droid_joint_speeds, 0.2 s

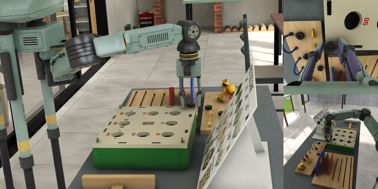R joints 62 110 -86 98 -69 91 128, 723 -86 103, 0 0 -100, -100 0 0, 38. Torso joints 564. Base. Camera 876 -1640 611, -20 94 -29, 98 18 -7

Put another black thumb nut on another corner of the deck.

[0.00, 0.05, 0.07, -0.05, 0.05, 0.07, -0.11, 0.68, 0.000, 0.000, 0.000, 0.00]
